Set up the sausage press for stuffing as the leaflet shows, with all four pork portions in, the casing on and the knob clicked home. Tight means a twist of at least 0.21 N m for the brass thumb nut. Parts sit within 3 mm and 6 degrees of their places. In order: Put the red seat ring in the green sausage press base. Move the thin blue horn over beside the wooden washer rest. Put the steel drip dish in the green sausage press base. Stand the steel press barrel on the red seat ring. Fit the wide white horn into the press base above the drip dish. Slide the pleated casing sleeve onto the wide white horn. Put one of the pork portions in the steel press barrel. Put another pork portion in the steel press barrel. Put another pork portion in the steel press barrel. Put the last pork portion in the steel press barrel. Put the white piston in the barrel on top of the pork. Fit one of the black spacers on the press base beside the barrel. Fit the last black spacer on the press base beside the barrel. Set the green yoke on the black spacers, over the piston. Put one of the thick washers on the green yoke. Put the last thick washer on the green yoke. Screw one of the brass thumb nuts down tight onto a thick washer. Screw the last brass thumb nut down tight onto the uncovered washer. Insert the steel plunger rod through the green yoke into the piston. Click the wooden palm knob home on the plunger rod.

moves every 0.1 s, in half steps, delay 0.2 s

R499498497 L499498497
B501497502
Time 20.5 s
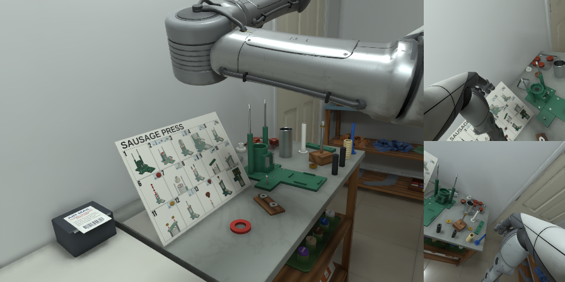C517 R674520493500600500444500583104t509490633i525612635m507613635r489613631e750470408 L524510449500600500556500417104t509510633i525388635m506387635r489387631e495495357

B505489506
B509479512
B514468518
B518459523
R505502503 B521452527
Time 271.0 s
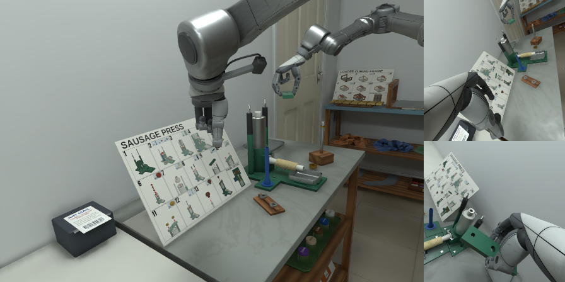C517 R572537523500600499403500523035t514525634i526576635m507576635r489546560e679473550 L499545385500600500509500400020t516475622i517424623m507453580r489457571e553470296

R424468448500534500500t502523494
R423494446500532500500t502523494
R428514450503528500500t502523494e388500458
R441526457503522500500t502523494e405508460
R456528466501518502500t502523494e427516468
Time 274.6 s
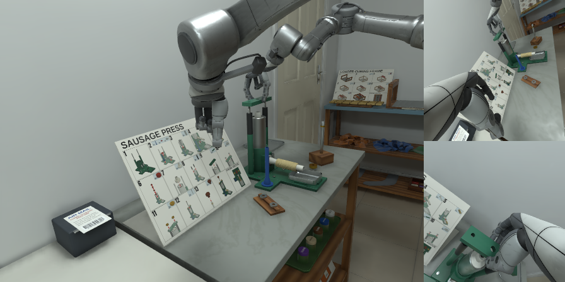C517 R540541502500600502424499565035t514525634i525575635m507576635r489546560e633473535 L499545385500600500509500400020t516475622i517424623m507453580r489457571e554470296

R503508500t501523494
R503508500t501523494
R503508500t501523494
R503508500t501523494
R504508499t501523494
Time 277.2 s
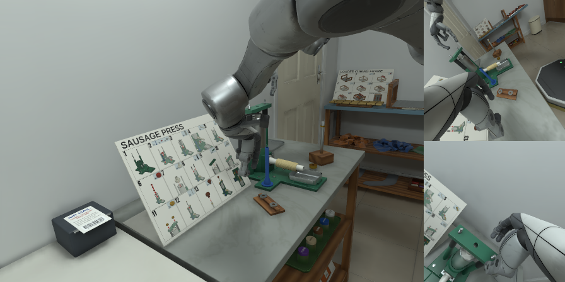C517 R548535508499600501417499556053t513516634i526585635m507585636r489545568e646470541 L520574408500600500452500412020t516475622i517424623m507453580r489457571e531482315

R580504567500470500500e614506525 L548562549501536502500
R580508567499470498500e610508518 L548560549500536500500
R579512565497470500500e603506508 L544556544500530500500
R577516566497470500500 L537554534500524500500
R578518564499472498500 L524548522501518502500
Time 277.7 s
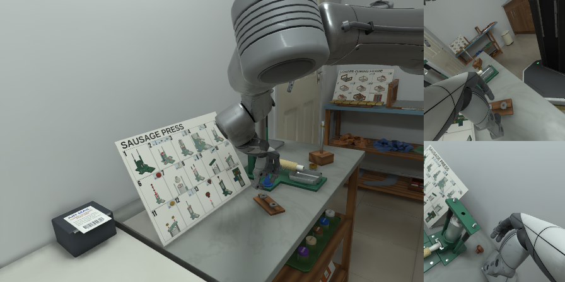C517 R569536526499600501405499531053t513516634i526585635m507586636r489544571e677471549 L534591422500600500425500434020t516475622i517424623m507453580r489457571e519496334

R575520561499472498500 L513542510503512500500
R569518555499474498500 L505532503
R558516548499478498500 L503520500500502500500
R545512538500482500500 L500510500
R534508527500486500500 L500504500
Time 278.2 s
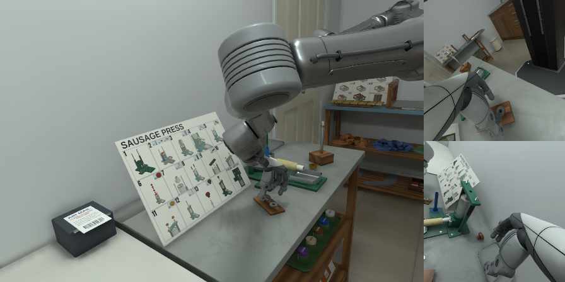C517 R589542544500600500400500504053t513516634i526585635m507586636r489544571e701472548 L539604428500600500416501446020t516475622i517424623m507453580r489457571e516506344

R524506517502490499500 L502502499
R516502510
R509500505500498497500
R507500502499498498500
hold
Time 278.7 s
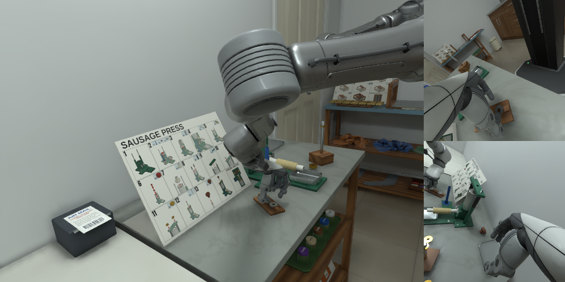C517 R597544551499600500400499493053t513516634i526585635m507586636r489544571e708473547 L539606428500600500415500447020t516475622i517424623m507453580r489457571e516507345

hold
R502498499
hold
L502498499
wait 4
R499498496 L500500497
L499500496
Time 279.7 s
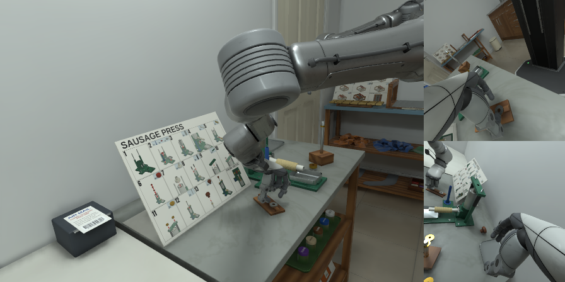C517 R598545552500600499400500492053t513516634i526585635m507586636r489544571e708473547 L539606428500600500415500447020t516475622i517424623m507453580r489457571e516507345

hold
hold
hold
L502510499
L500520500
L500520500
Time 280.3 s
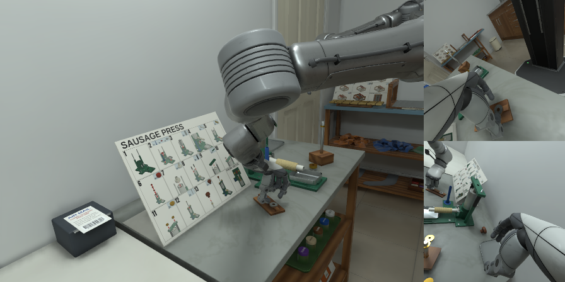C517 R598544551500600499400500492053t513516634i526585635m507586636r489544571e708473547 L539606427500600500415500447020t516475622i517424623m507453580r489457571e516507344

L500514500e497504512
Re493494501 L502508499e495500509
Le499504506
hold
L502498499501500502500
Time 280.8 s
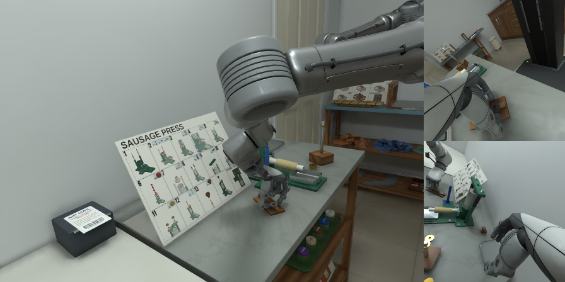C517 R598545551500600499400500492053t513516634i526585635m507586636r489544571e708473547 L539611428500600500415500447020t516475622i517424623m507453580r489457571e515509346

hold
hold
Lt500499500i500502500
Lt501496500i501505500
hold
Lt501496500i501505500
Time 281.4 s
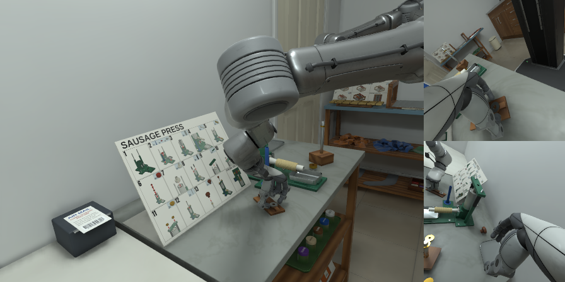C517 R598545551500600499400500492053t513516634i526585635m507586636r489544571e708472546 L539611428500600500415500447020t516474622i517424623m507453580r489457571e515509346

Lt501496500i500505500
Lt501496500i500505500
Lt500496500i500505500
Lt501496500i501505500
Lt500499500i500502499
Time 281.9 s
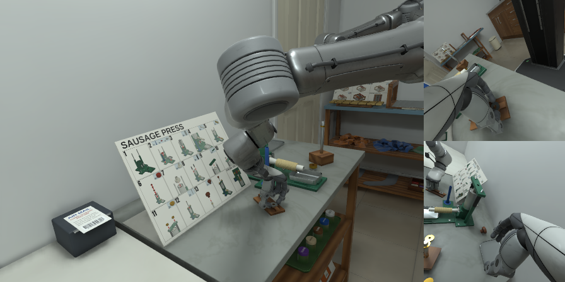C517 R598545551500600499400500492053t513516634i526585635m507586636r489544571e708472546 L539611428500600500415500447010t517468622i518432624m507453580r489457571e515509346

Lt500496499i501504498m500500498r500500498
Lt500496499m500500497r500500497
Lt501495499i501505498m500500496r500500497
Lt500495499m500500497r500500497
Lt500495499m500500497r500500497
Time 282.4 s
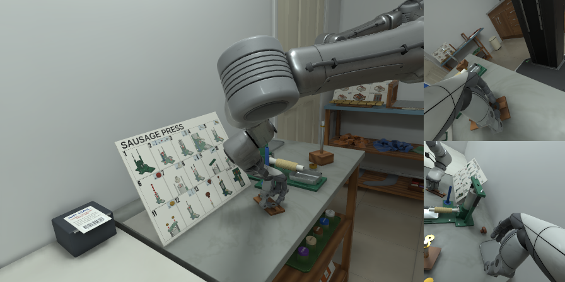C517 R598545551500600499400500492053t513516634i526585635m507586636r489544571e708472546 L539611428500600500415500447008t517467622i519434623m507453578r489457570e515509346

Lt500495499m500500497r500499497
L502498499m500499498
L502486499
L502470499
L501454504t500494498i500505498m500500499r500499499
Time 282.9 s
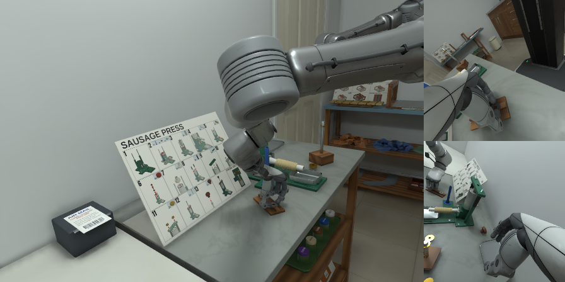C517 R598545551500600499400500492053t513516634i526585635m507586636r489544571e708472546 L539610428500600500415500447007t517467622i519435623m507453573r489456565e515509346

L500446510t501493498i501506498m500500498r500499498
L497436522
L497428538t500492497i501508497m500500497r500499497e493468526
L497422548e491468537
L495416555e492468542
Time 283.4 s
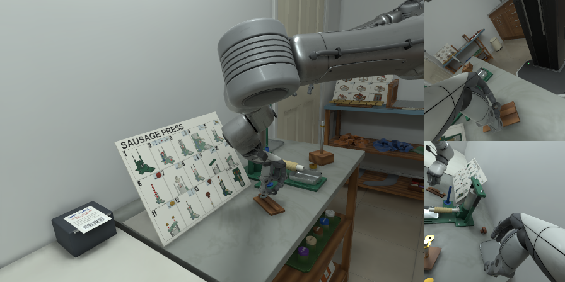C517 R598544551500600499400500492053t513516634i526585635m507586636r489544571e708472546 L538598431499600501415500447006t517466622i519434624m507452572r489455564e515503344

L494412558t500495499i501506498m500499498r500499499
L494414558t500497499i500504499m500499500
L494414558m500500501r500501501
L493414559m500500502r500501502e497470551
L493412559m500501502e498470552
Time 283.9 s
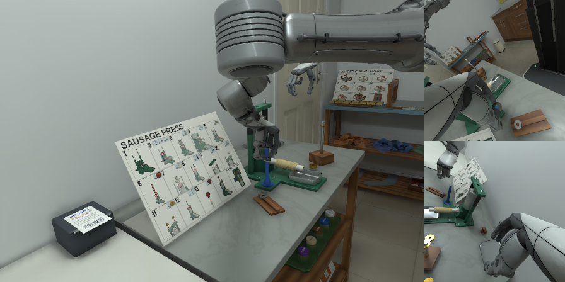C517 R598545551500600499400500492053t513516634i526585635m507586636r489544571e708472547 L537576445499600500415500447006t517466622i518435624m507452569r489453561e514494353

L494414558m500500502r500501502e501468553
L493414556t500496499i501504498
L493414556
L494414558
L494420561499500498500e508472565
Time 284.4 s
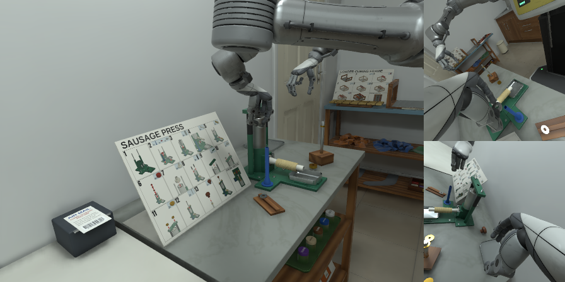C517 R598545551500600499400500492053t513516634i526585635m507586636r489544571e708472546 L535553462500600500415500447006t517466622i518435624m507452572r489455564e514485366

L491436570
L490458579i500505498m500500499r500499499
L491484573t500495499
L493504559t500494498i501506497m500500498r500499498
L496520536501500502500t500493498i501507497m500500498
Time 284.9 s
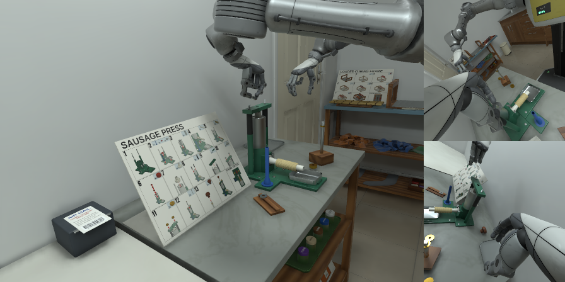C517 R598545551500600499400500492053t513516634i526585635m507586636r489544571e708472546 L532534480501600499415500447006t517466622i519435624m507452572r489455564e516479384

L498526514m500499498r500499498
L500522503t501492497i502508496m500499498
L500514500t501492497e502506509
L500506500t501492497
L502502499
